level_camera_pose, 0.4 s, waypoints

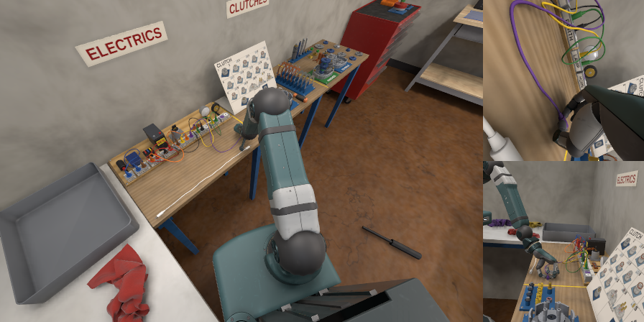R 20 779 752, 36 85 40, -70 -4 71, 0, tips 18 35 106, 19 58 107, 6 44 70. Base. Camera 1629, 0 81 59, 100 0 0
R505695438536585540430496571000t500500500i500500500m500500500 B500500500

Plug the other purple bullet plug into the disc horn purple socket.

R505692438536585540430496571001t502519489i504481488m500500496
